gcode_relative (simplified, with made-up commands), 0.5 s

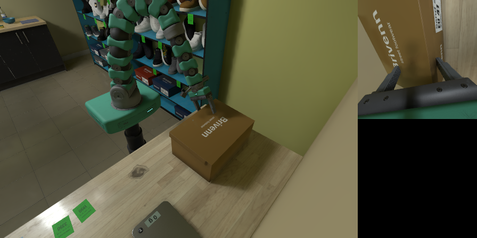R 450 213 155, 52 1 -85, -85 -3 -52, 89. Camera 891 -386 750, -55 51 -66, 69 72 -3

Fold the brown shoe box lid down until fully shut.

G91 G1 X0.1 Y0.4 Z-13.2 A0.0 B0.0 C0.0 S89.0
